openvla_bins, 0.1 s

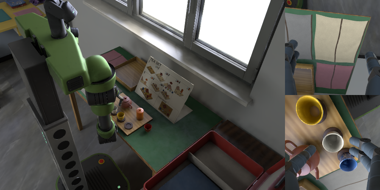R -194 68 1725, 0 72 69, -98 14 -15, 65, tips 0 -42 145, 12 40 147, -12 41 146. L -520 -294 1925, 0 73 69, -65 -52 55, 126, tips 0 75 145, 12 -74 147, -12 -74 147. Base. Camera 1338, 0 -73 -69

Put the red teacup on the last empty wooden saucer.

136 133 118 128 129 130 133 128 128 128 128 128 128 128 128 128 128 128 128 128 128 128 255 128 128 128 128 128 128 128 128 128 128 128 128
